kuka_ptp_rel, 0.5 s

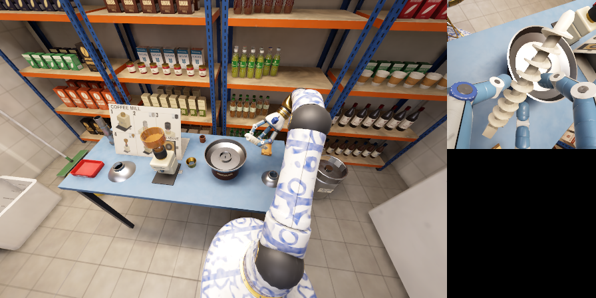R joints 26 45 -3 68 32 102 -49, 517 -91 235, -22 68 -70, 95 31 0, 40, tips 0 -23 147, 25 17 147, -25 17 147. Torso joints 531. Base. Camera 19 139 754, 67 -10 -74, -14 -99 0

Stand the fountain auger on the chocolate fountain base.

PTP_REL {A1 3.11, A2 -3.05, A3 4.36, A4 10.71, A5 15.10, A6 0.36, A7 5.14}
GRIP(24.6)
